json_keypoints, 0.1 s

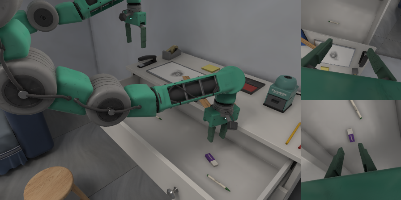R 517 -390 117, 0 0 -100, -94 33 0, 41. L 545 124 357, 0 0 -100, 0 100 0, 104. Camera -22 -666 648, 53 65 -54, 77 -64 -1
{"right": {"points": [517.0, -390.3, 237.3, 545.5, -400.1, 117.2, 488.0, -380.0, 117.4]}, "left": {"points": [544.7, 124.1, 477.4, 544.7, 186.0, 357.3, 544.7, 62.0, 357.4]}}

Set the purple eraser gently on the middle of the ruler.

{"right": {"points": [514.5, -392.8, 201.3, 543.4, -403.1, 81.3, 485.5, -384.0, 81.2]}, "left": {"points": [544.8, 123.9, 477.4, 544.8, 185.9, 357.4, 544.8, 61.9, 357.4]}}
